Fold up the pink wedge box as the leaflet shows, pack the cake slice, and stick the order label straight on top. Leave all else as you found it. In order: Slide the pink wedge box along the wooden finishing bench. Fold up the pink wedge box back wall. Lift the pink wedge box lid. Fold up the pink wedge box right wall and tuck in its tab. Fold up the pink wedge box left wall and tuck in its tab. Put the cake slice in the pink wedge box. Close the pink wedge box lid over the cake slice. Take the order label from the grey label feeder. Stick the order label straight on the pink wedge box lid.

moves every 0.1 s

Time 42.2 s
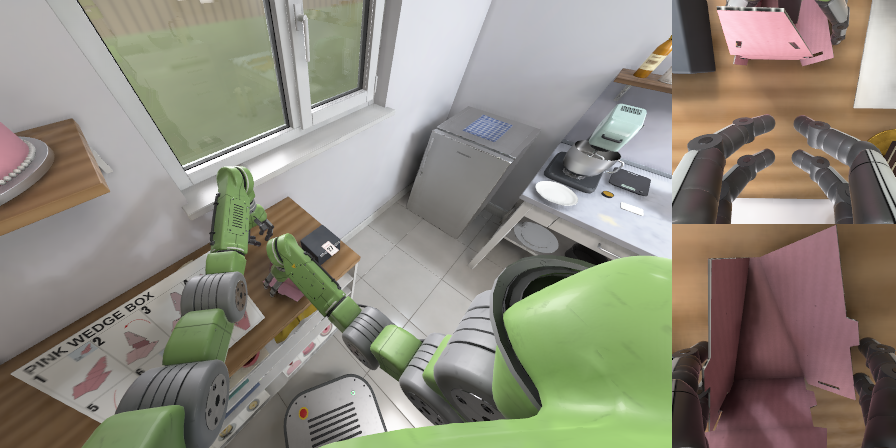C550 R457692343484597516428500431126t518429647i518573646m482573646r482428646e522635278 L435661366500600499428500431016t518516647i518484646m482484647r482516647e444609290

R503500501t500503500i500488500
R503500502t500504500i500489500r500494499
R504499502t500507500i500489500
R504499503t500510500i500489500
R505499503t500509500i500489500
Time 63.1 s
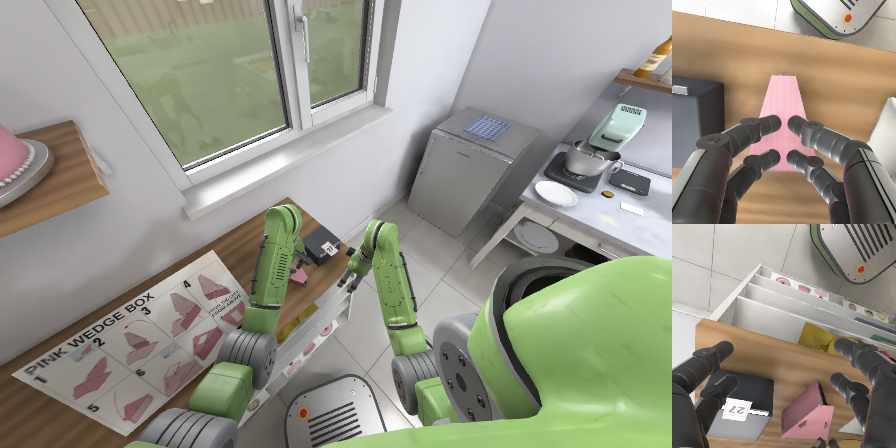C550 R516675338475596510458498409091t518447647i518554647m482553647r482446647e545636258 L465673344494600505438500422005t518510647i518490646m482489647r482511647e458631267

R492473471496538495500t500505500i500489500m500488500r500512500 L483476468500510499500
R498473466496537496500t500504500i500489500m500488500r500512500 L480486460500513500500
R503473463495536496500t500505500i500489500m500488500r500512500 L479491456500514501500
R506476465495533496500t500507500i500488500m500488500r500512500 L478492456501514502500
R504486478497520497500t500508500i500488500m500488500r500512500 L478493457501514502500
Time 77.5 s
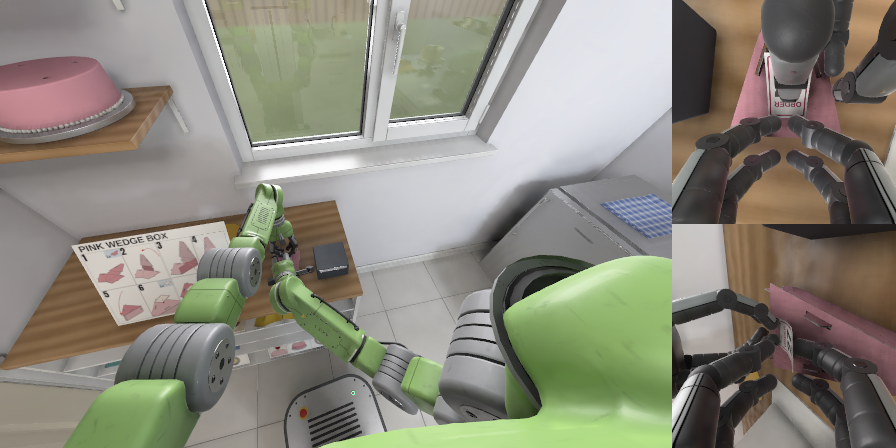C550 R455678349472564571523577440014t518485647i518514646m482515647r482485646e537643262 L454683365506599484406500465005t519510646i518490646m482490647r482510647e451601301

hold
hold
R501500501
Li500499502
R501500501i500501500
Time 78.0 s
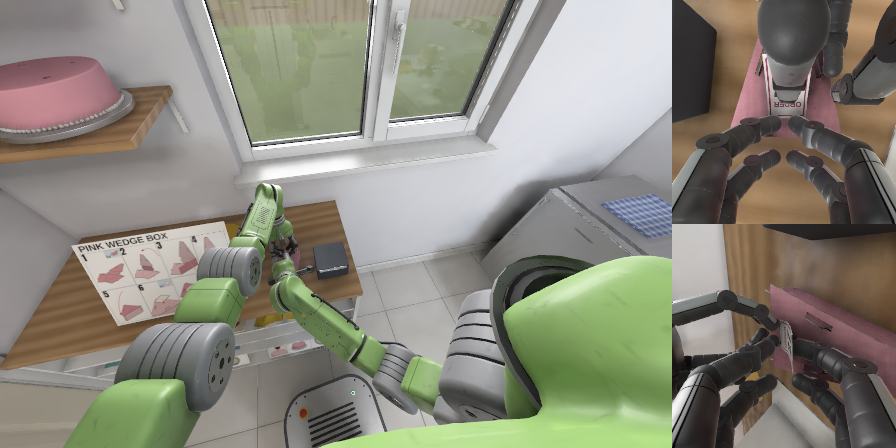C550 R455678349472564571523577440013t518485647i518514646m482515647r482485646e537643262 L455682365506598484407500465005t519510646i518490646m482490647r482510647e451601302

hold
L500509497i500498502
hold
Li500497502
R500500498 Lt498500502
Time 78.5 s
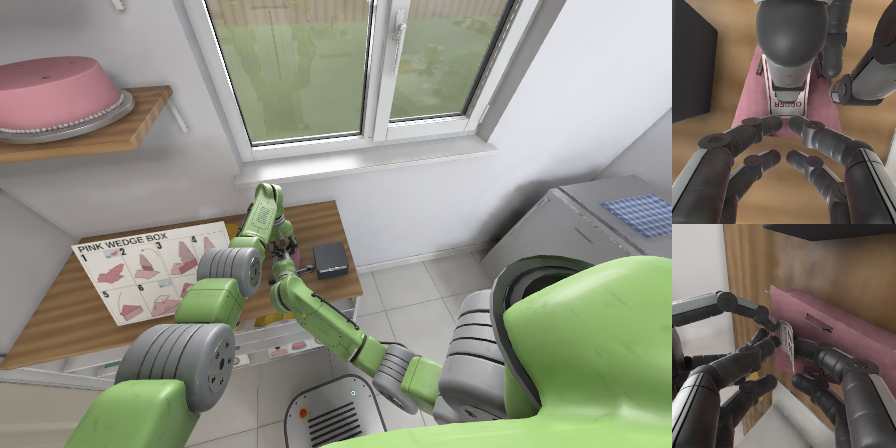C550 R456678349472564571523577440014t518485647i518515646m482515647r482485646e537643262 L455682365506598484407500464004t519511646i518491646m482490647r482510647e451601301

R501500497
R502500497i500500501 Lt498500501i500496502
R502500497
R501500496
R501500496
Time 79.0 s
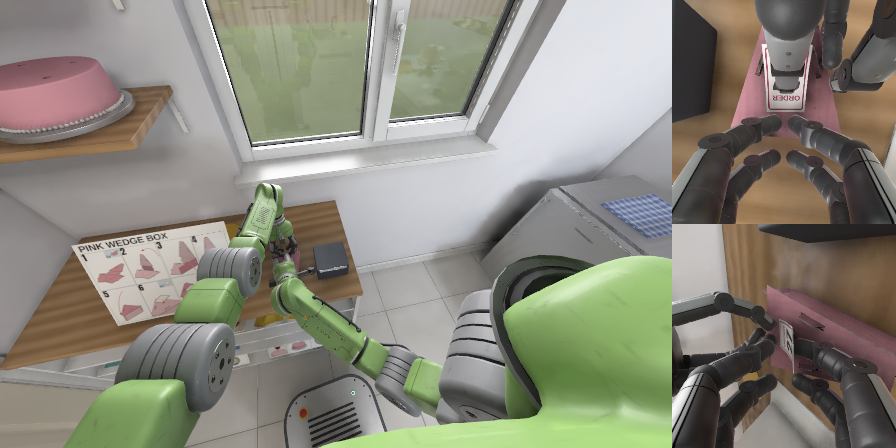C550 R456678347472564571522577440015t518485647i518515647m482515647r482485646e538643261 L455682366506598484407500464004t518510647i518490647m482490647r482510647e451601301

R501500497 Li500496501
R501500497
R501500496
R502499496i500500499
R503499495
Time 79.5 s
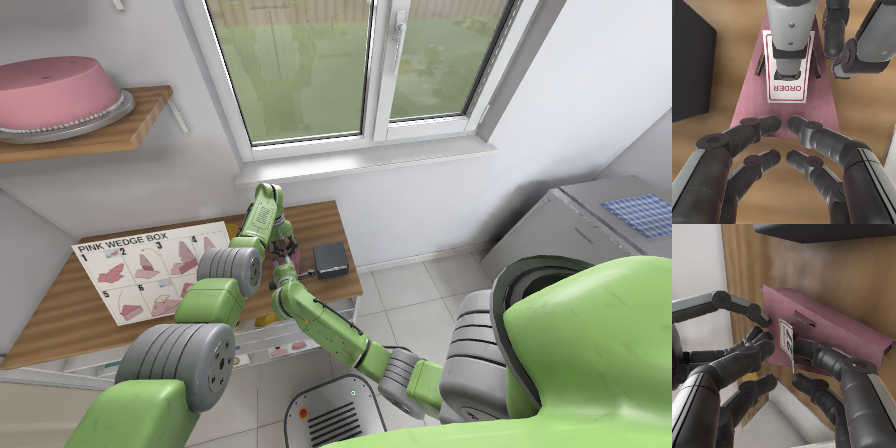C550 R457677345472564571523577440014t518485647i518515647m482515647r482485646e540643260 L455682365506598484407500464004t518510646i518490646m482490647r482510647e451601301

R503498495 Lt498502501
R502498497 Li500496502
hold
Lt499502501
hold
hold
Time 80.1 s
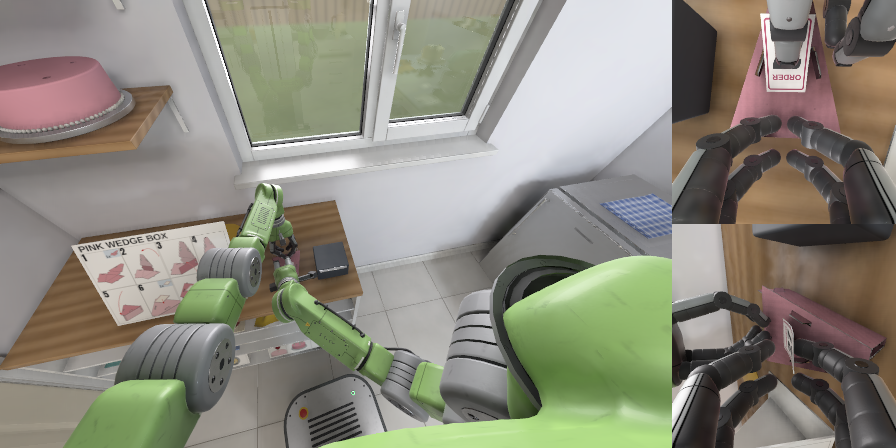C550 R458677344472564571523577440014t518485647i518515646m482515647r482485646e541643259 L455682365506598484407500464004t518510646i518490646m482490647r482510647e451601301

Lt499502501
L500506497
L500499497
R498500502500501500500 L501495498500504500500t499503502
R496499506i500500501 L502493500500510500500t500502501
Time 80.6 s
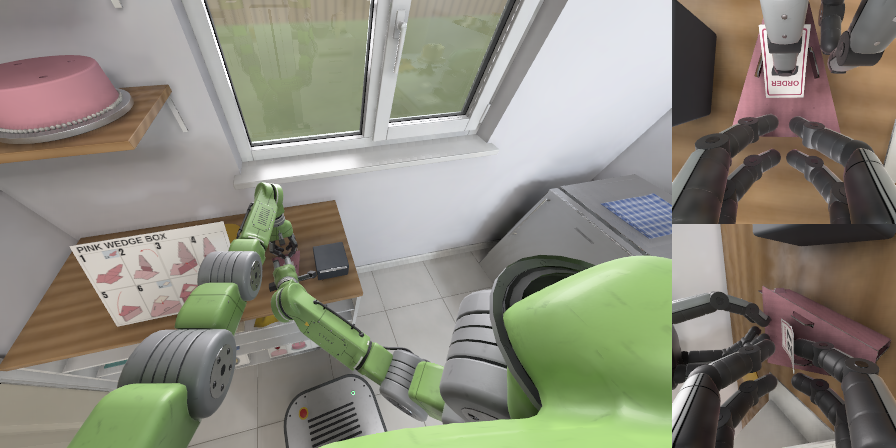C550 R457677344472564571522577440014t518485647i518515646m482515647r482485646e541643258 L455681364506598483405500469010t517512648i518486648m482490647r482510647e452602299

R496499508500501500500 L503493500500513500500t501499500i500501500
R496499509500502500500 L503493500500515500500t501498499i500503499
R495499510 L502496499501512500500
R495499511500501500500 L501500497i500502499
R496501508500501500500 L501503494500501500500
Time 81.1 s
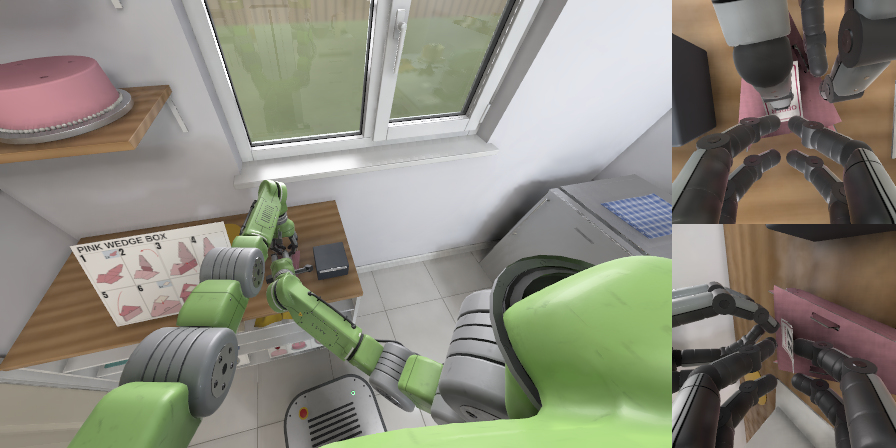C550 R455677350474564572521576439014t518485647i518515647m482515647r482485646e535642262 L456680365502599483401500487006t518511647i518489647m482490647r482510647e453600300

R498502503 L500503494
R500502499i500500499 L500504495
L501506496
L501507497
L500509498
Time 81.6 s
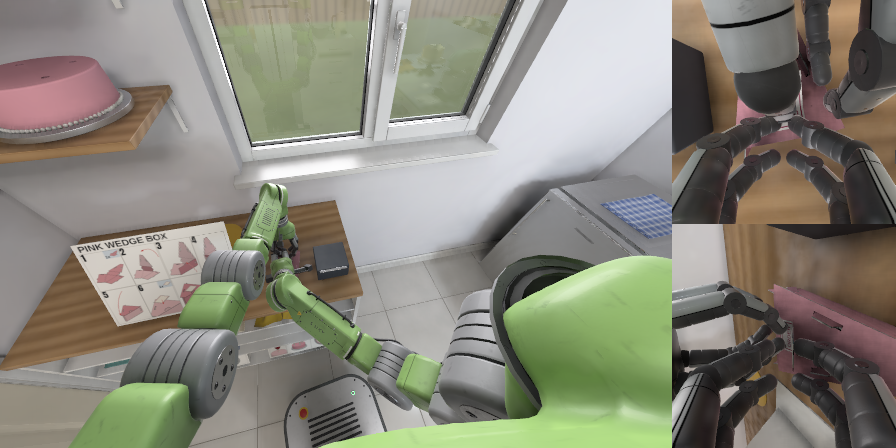C550 R454678351474564572520577439016t518485647i518516647m482515647r482485646e535642263 L456682364502599483401500487005t519511647i518490646m482490647r482510647e453602300

R500500500 L500510497
Ri500498499 L500510497
hold
Ri500497499
hold
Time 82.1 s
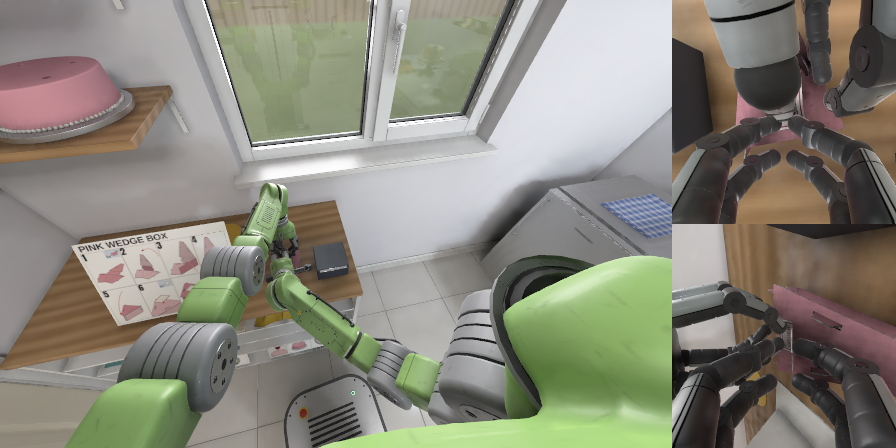C550 R454678351474564572520577439015t518485647i518515647m482515647r482485646e534642263 L456682365502598483401500487005t519511646i518490646m482490647r482510647e453600302

hold
Li500499501
hold
R500499499
R501499498
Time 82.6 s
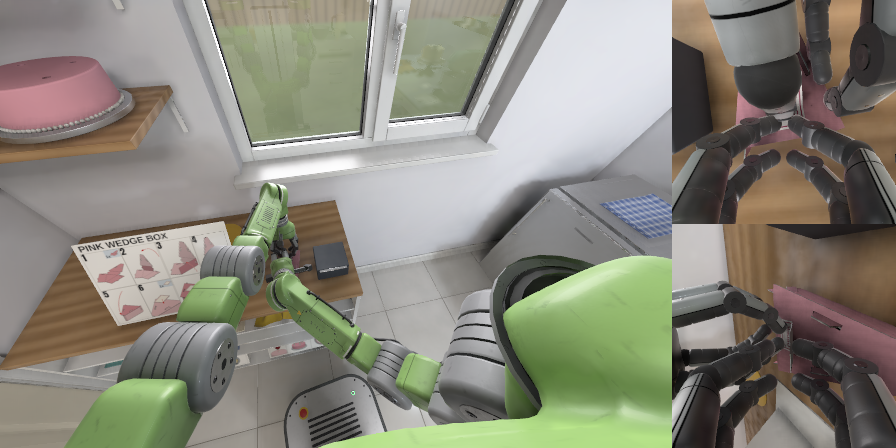C550 R454678351474564572520577439014t518485647i518515647m482515647r482485646e534642263 L456682365502598483401500487005t519511646i518490646m482490647r482510647e453600302

R501500496 Lt499499501
R502500495
R502499495
R502498495 Lt499500501i500499502
R502499494i500496498
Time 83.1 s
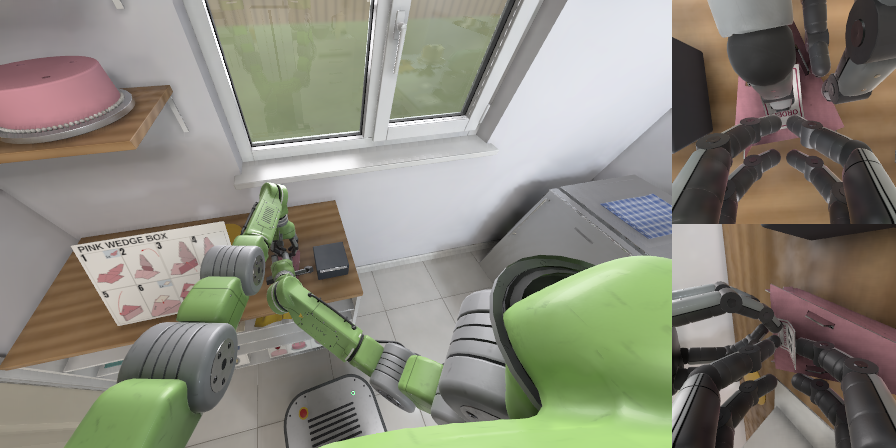C550 R455678349474564572520577439016t518485647i518517648m482515647r482485646e536643262 L456682365502598482401500487003t519509646i518490646m482490647r482510647e453600301

R502499494
R502499494i500498499
R501500496i500501501 Lt499501501i500497502
R501500496
R502499495 Lt499502501
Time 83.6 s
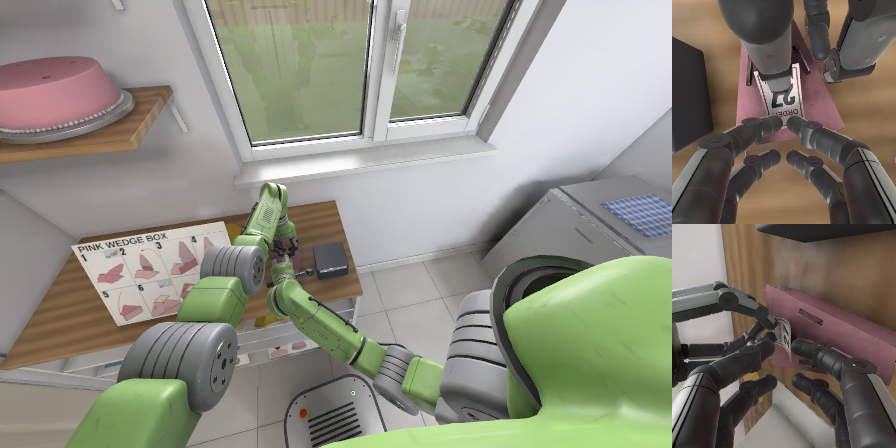C550 R456677347474564572520577439014t518485647i518515647m482515647r482485646e537643261 L456682365502598483401500487003t519509647i518491647m482490647r482510647e453600302

R502498495 Li500496501
hold
hold
Lt499503501i500496502
hold
Li500496502
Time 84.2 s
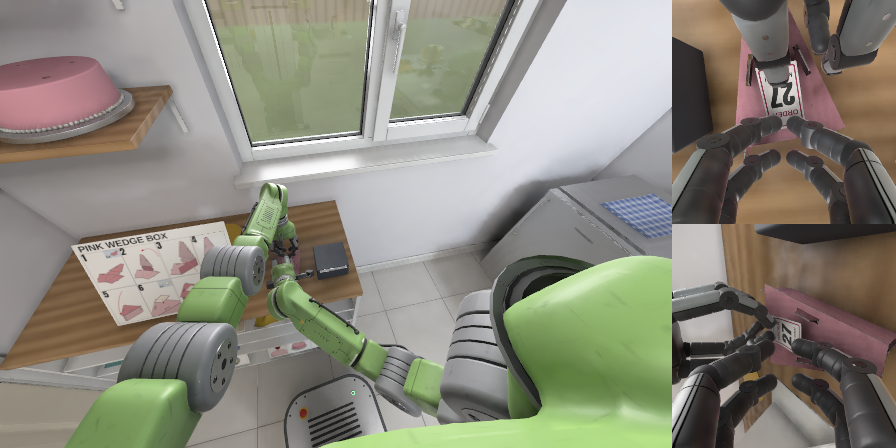C550 R456677346474564572520577439014t518485647i518515647m482515647r482485646e538643261 L456682365502598483401500487003t518509646i518490646m482490647r482510647e453600302

R503500499 Lt499503502
R515496496502496501500 Lt499503502
R528492493504492501500 Lt499504502i500495503
R534490491505491502500
R535490491505491503500 L500510496501499501500
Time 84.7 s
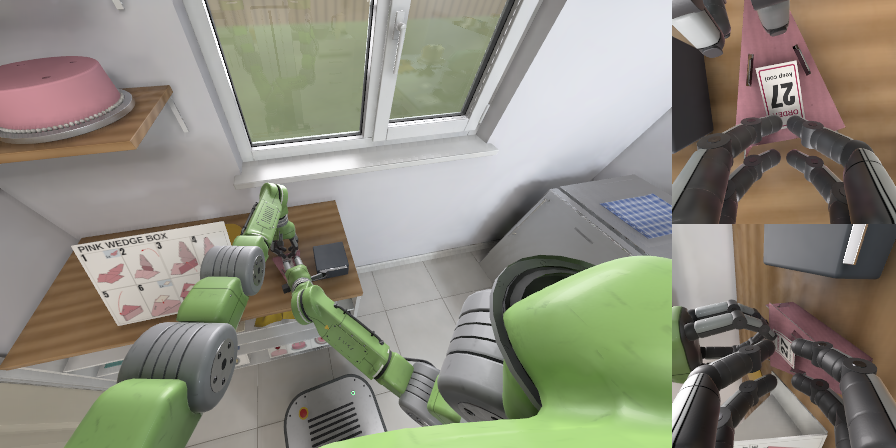C550 R468673342465560572525580446014t518485647i518515647m482515647r482485646e549643253 L456682365502599483401500487003t518510646i518491646m482490647r482510647e453600302

R534490491505491502500 L499508496505495502500i500494503e500533479
R531490491505491502500 L498506495510491502500t499504502e500550465
R518494495 L498504494513489503500
R505498498502499501500 L498503493513489503500i500493503
R500500500501500500500 L500503490509491502500i500493503
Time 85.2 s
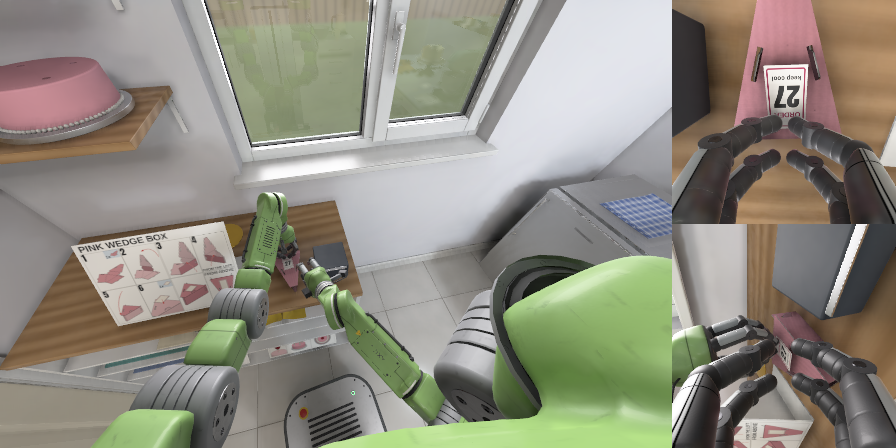C550 R478670339456554571528584453014t518485647i518515647m482515647r482485646e561640241 L455681364499600502405500470005t517511647i518490647m482490647r482510647e453619287

L502504486505495501500i500493502
R500500499 L505504481502498501500t501503501
L507505478t501502501
L507505478
L506505481
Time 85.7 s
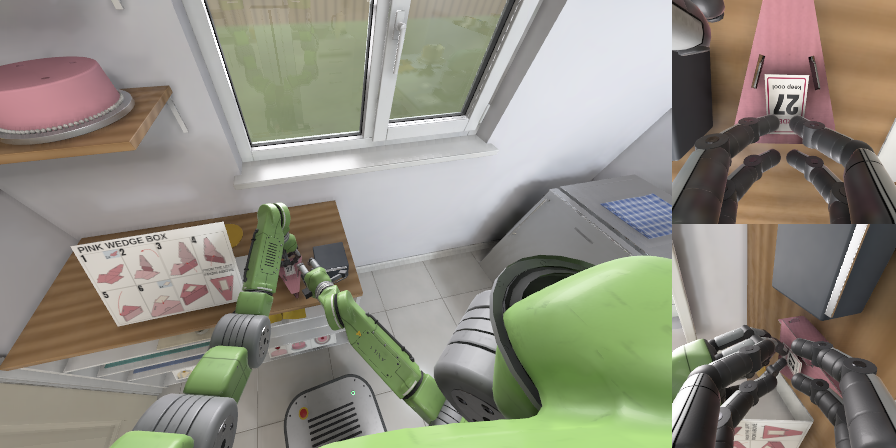C550 R478670339456554571528584453014t518485647i518515647m482515647r482485646e561640241 L458681355498600505406500467008t518512647i518488647m482490647r482510647e455627276

L501505495t501501501i500496502
L495505510
L492505519t500501500i500497501
L492504520t500501500
L492502518
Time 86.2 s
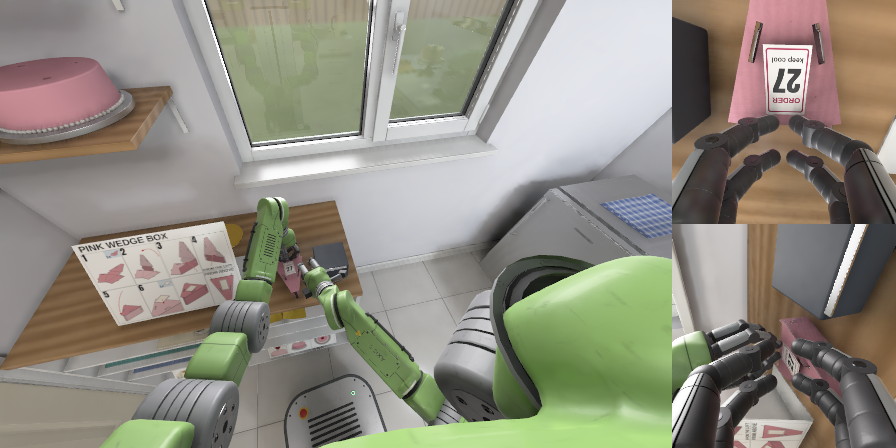C550 R478670340456554572528584453014t518485647i518515647m482515647r482485646e561640241 L456681361498600504406499467008t519511647i518488647m482490647r482510647e454623282

L493498515i500498501
L496490508t499500500
L499482502t499499500i500501500
L500486499i500503499
L500494498
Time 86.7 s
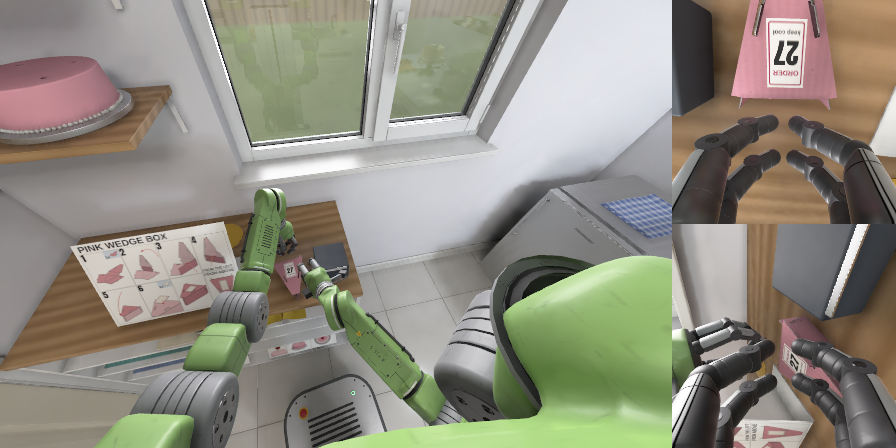C550 R478670339456554571528584453014t518485647i518515647m482515647r482485646e561640240 L454676365498600505406499467008t518511647i518488647m482490647r482510647e454619285

hold
hold
hold
Li500501500
hold
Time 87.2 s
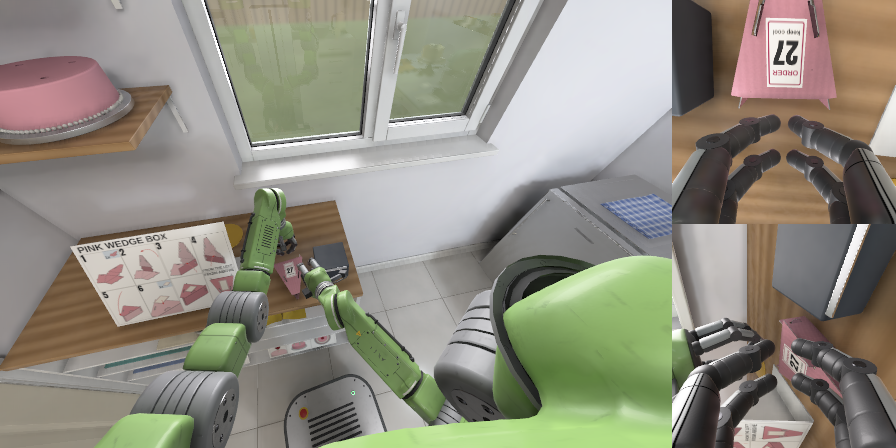C550 R478670339456555571528584453014t518485647i518515647m482515647r482485646e561640240 L454676365498600505406499467006t518511647i518489647m482490647r482510647e454619285

R499500497
hold
hold
hold
R500494499t500495500i500505500m500505500r500495501 L501487496t500504500i500495500m500495500r500505500
R500488499t500490500i500511500m500511500r500489501 L503474492t500510500i500489500m500489500r500511500
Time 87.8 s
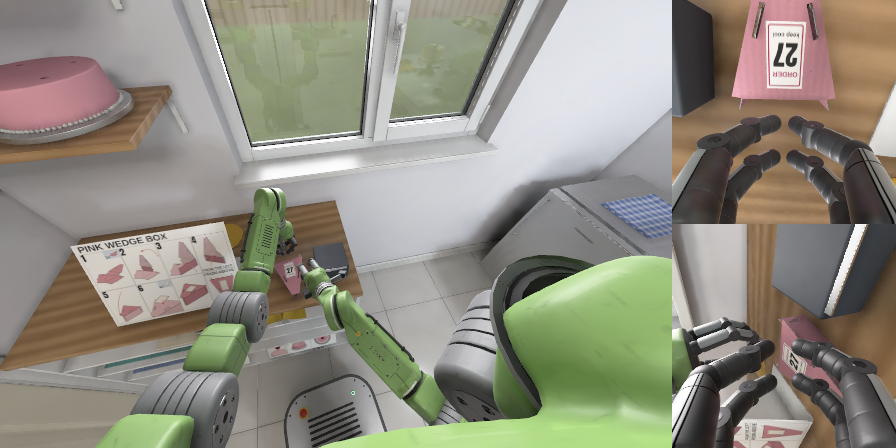C550 R478669339456555571528584453016t518484647i518515647m482515647r482485646e561640240 L455674364498600505406499467007t518512647i518489647m482489647r482511647e454619284

R500485499 L504469490t500514500i500486500m500486500r500514500
R500485498r500493500 L503469489m500489500r500511500
R500487498 L503469490
R500487499 L503471492
R500492500 L501483495
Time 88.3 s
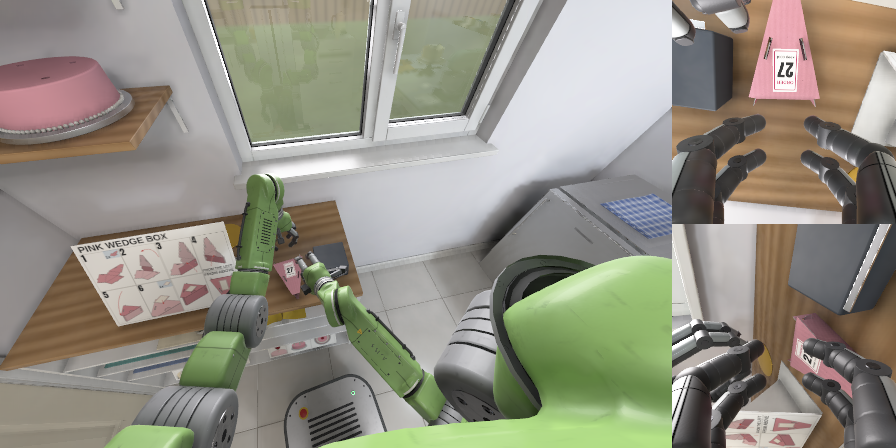C550 R478662339456554571528584453035t518475647i518526647m482525647r482474647e561639241 L456658360498600505406500467035t518526647i518475647m482475647r482525647e454616282

L500494497
hold
hold
R508500501500504500500 Lt500496500i500504500m500503500r500497500
R517500504500507500500 L500501497t500490500i500509500m500509500r500491500
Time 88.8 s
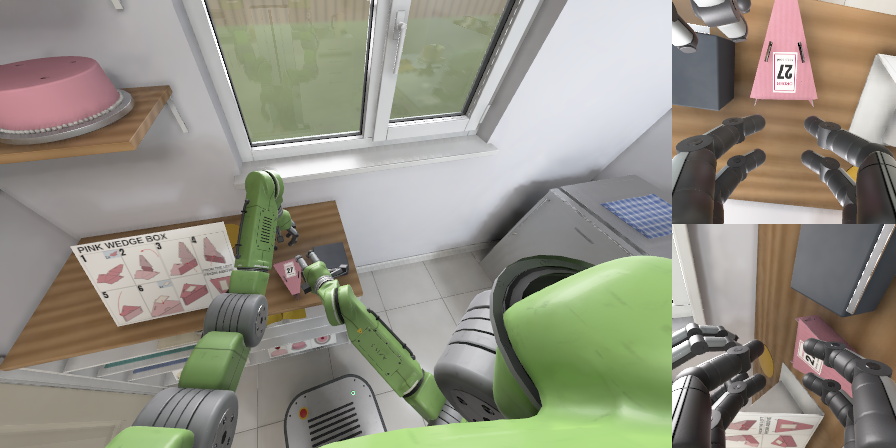C550 R480662339458555572527584453035t518475647i518526647m482525647r482474647e561639240 L457657359498600505406499467034t518525647i518475647m482475647r482525647e455616282

R521499506500509500500 L503512491500500499500t500486500i500513500m500512500r500488500
R520499506500509500500 L505523484499500499500t500493500i500511500m500512500r500488500
R512499503 L506528480498500499500t500494500i500506500m500506500r500494500
R504500500501502500500 L507528481498500499500t500497499i500503499m500502499r500498499
R500500499 L506527483498500500500t500493497i500507497m500506497r500494497
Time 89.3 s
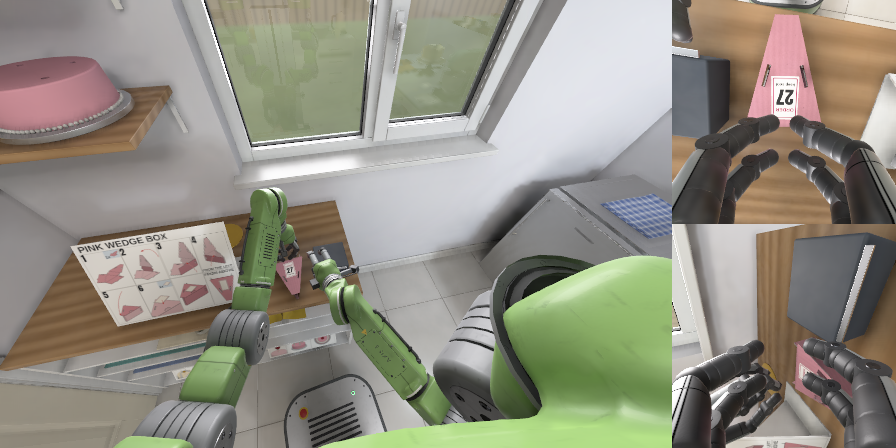C550 R488661342466554577521584450035t518475647i518526647m482525647r482474647e562639239 L459668352499600502406500467008t518512647i518488647m482488647r482512647e455623276

L505526485t500499500i500501500m500502500r500498500
L504524488
L503522491500500499500t500502501i500498501
L501516494
L500510497
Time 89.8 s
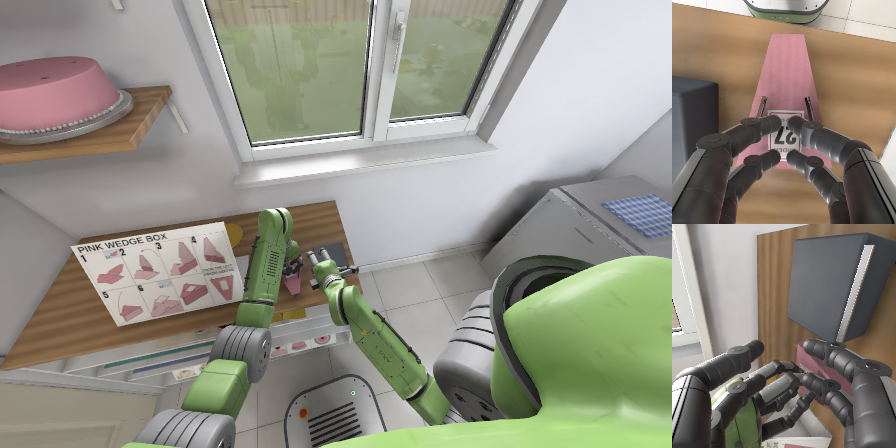C550 R488661342466554577521584450035t518475647i518526647m482525647r482474647e562639239 L461681347500600501406500467005t518510647i518490647m482490647r482510647e455630270

L500507499
L500506499
hold
hold
hold
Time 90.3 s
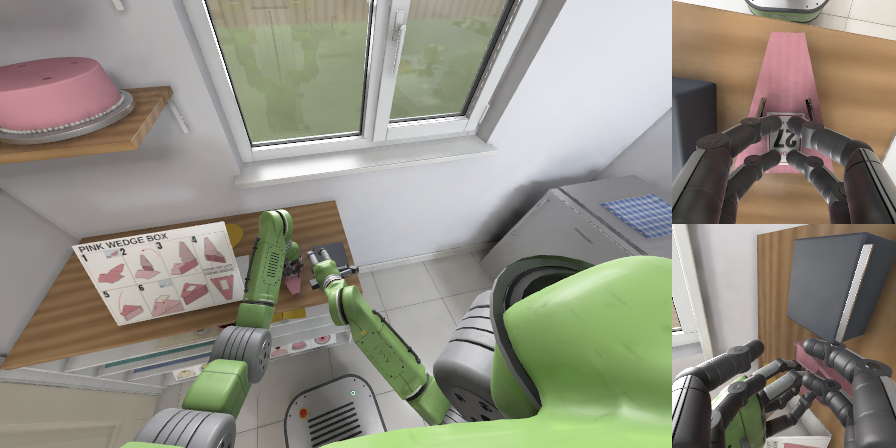C550 R487662343466554577521584450035t518475647i518526647m482525647r482474647e561639240 L461682347500600501406500467004t518510646i518490646m482490647r482510647e455630271

Li500499501m500499500
hold
R500500501
Lt500501501
hold
Li500498501
Lr500501500
hold
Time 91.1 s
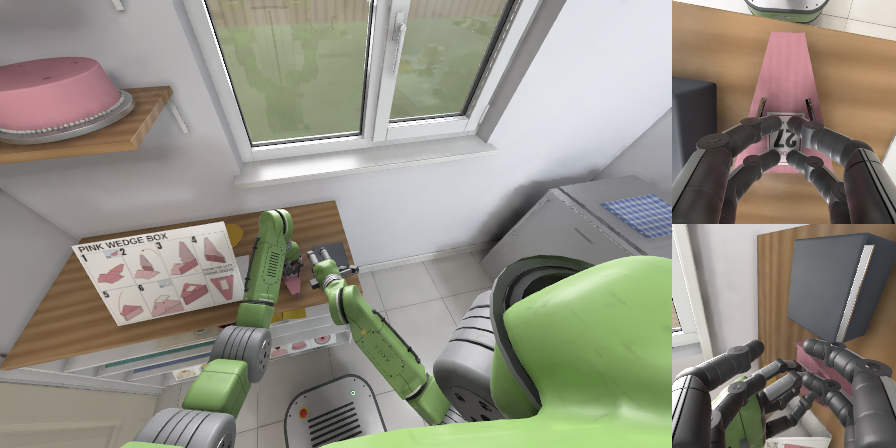C550 R487662343466554577521584450035t518475647i518526647m482525647r482474647e561639239 L461682347500600501406500467004t518510646i518490646m482489646r482510646e455630271

L499500500
L498495502
L497494507i500498501
L496497509i500501500r500499500
L497502505
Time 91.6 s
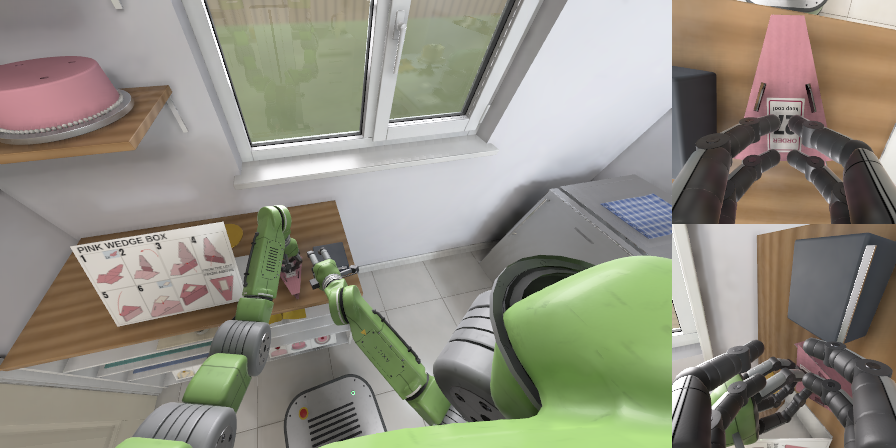C550 R488662342466554577521584450035t518475647i518526647m482525647r482474647e561639238 L460681350500600501406500467006t518511647i518489647m482489646r482511646e455628272

R500499498 L499506501t500500499
L500506500
L500506499
Lt500499500i500499500
L499506498
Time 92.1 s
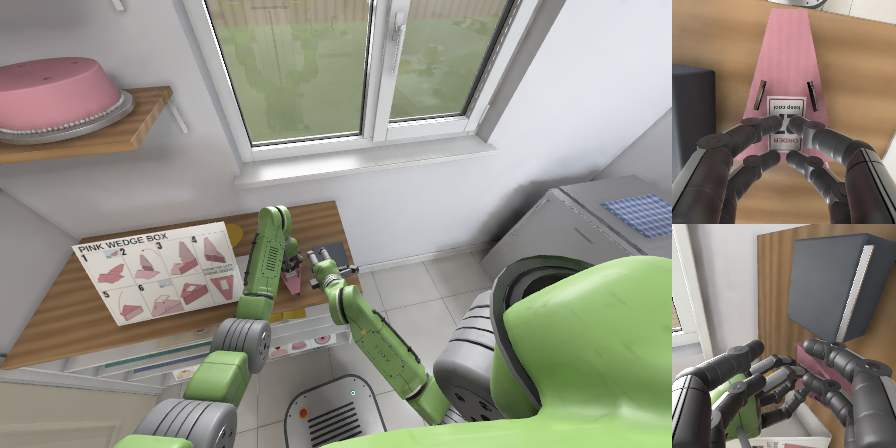C550 R487662343466554577521584450035t518475647i518526647m482525647r482474647e561639240 L460682351500600501406500467005t519511646i518490646m482489646r482510646e455628274

Li500503499m500504499r500496499
Lt500495498i500508497m500509497r500492497
L500506498t500495498i500509497r500491497
Li500506498r500494498
L501503498t500498500i500503499m500504498r500496498
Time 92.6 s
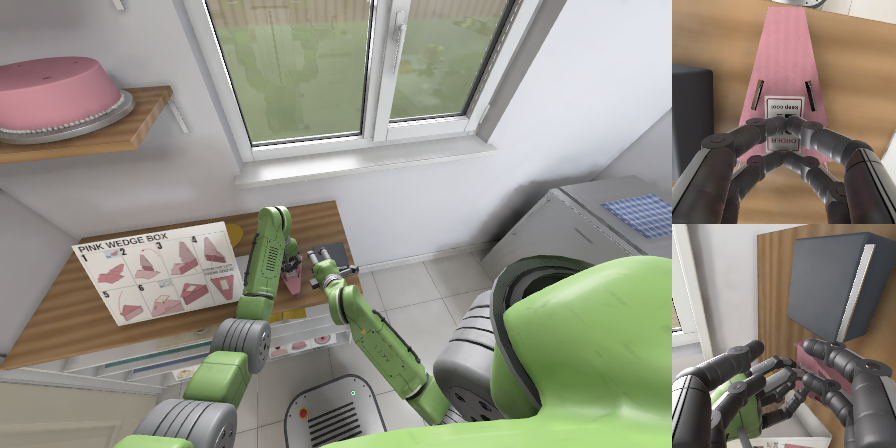C550 R488661343466554577521584450035t518475647i518526647m482525647r482474647e561639239 L460682351500600501406500467000t519508645i518495644m482493645r482506645e455628274

L501495498t500504501i500495501m500497500r500504500
L501485498t500516502i500482502m500484502r500517502
R500499499 L501471498t500522502i500474502m500475502r500525502
L501462496502500501500t500519500i500477501m500477501r500523501
L501459495t500511500m500486500r500514500
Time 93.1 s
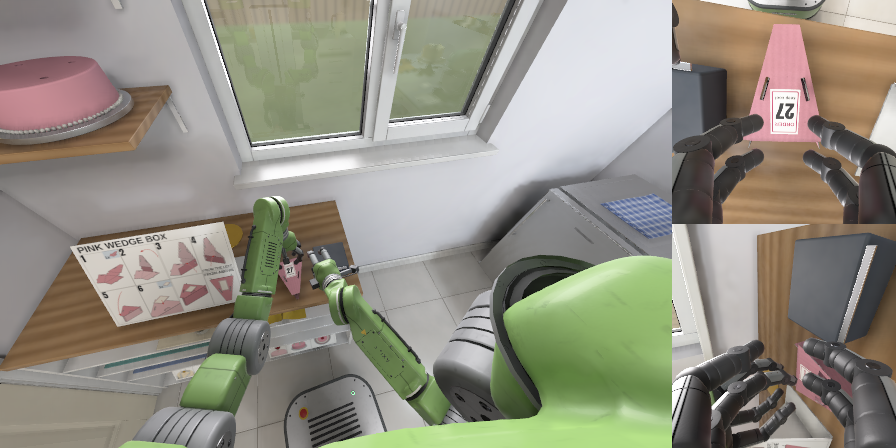C550 R488661342466554577521584450035t518475647i518526647m482525647r482474647e561639238 L460671350499600502406500467040t519529647i518473647m482473647r482527647e455626273

L502458495501500501500
L501458496501500501500
Re499501501 L501462497501500500500i500499500e501477501
Re499502501 L501476498e500482500
L500491498
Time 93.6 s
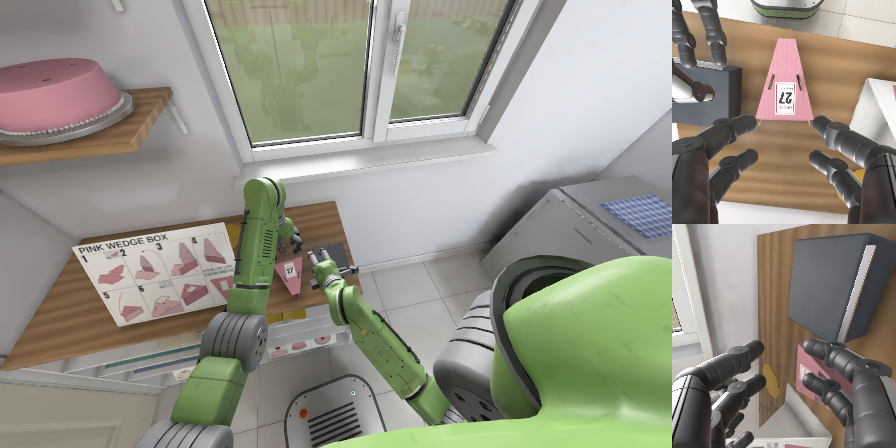C550 R488662342466554577521584450035t518475647i518526647m482525647r482474647e561640239 L461653348499600505406500467050t519533647i518467646m482467647r482533647e456617273

hold
hold
hold
hold
hold
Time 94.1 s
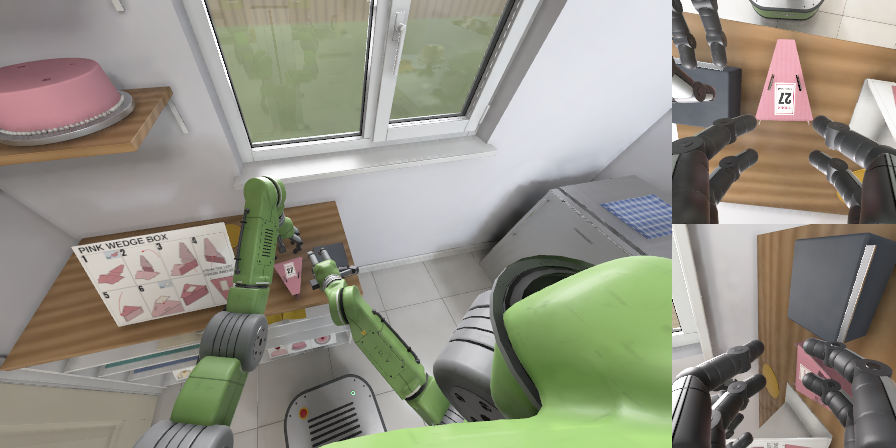C550 R488662342466554577521584450035t518475647i518526647m482525647r482474647e561640239 L461652348498600505406500467050t519533647i518467646m482467647r482533647e456617273

hold
hold
hold
hold
hold
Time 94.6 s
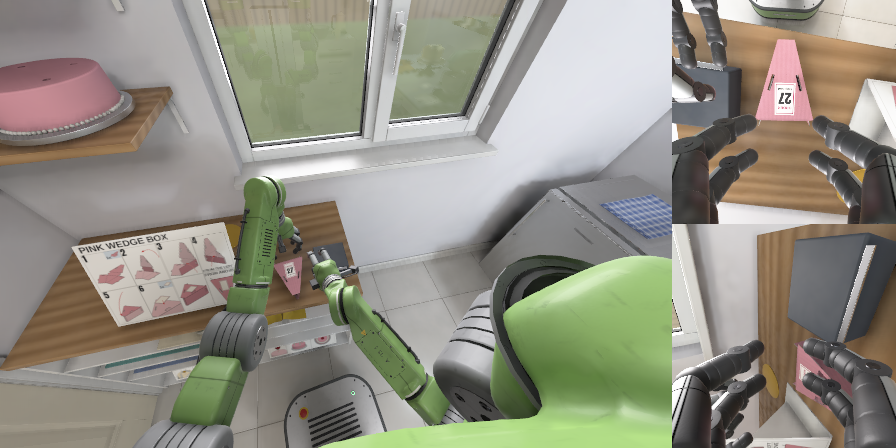C550 R488662342466554577521584450035t518475647i518526647m482525647r482474647e561640239 L461652348498600505406500467050t519533647i518467646m482467647r482533647e456617273

done
